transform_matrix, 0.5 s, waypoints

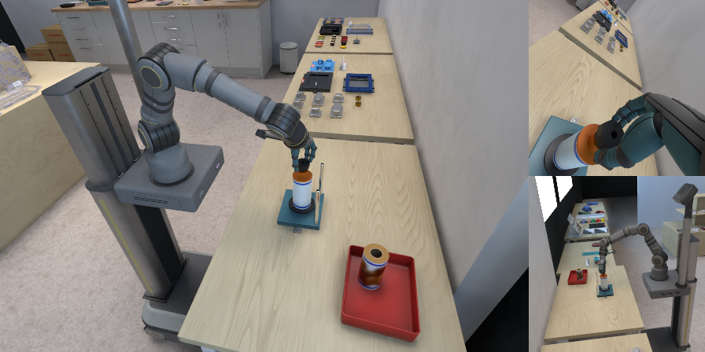R 503 -9 192, 0 0 -100, 41 91 0, 45, tips 13 10 105, 17 68 105, 3 68 106. Base. Camera 590 -702 708, -22 75 -63, 97 23 -6
matrix: -0.910 0.414 0.003 0.503 0.414 0.910 0.000 -0.009 -0.002 0.001 -1.000 0.192; gripper: 0.045; thumb: 0.013 0.010 0.105; index: 0.017 0.068 0.105; middle: 0.003 0.068 0.106
base: 0.000 0.000 0.000

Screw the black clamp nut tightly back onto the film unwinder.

matrix: -0.800 -0.601 0.001 0.503 -0.601 0.800 -0.003 -0.012 0.001 -0.003 -1.000 0.191; index: 0.017 0.069 0.105; middle: 0.003 0.068 0.105
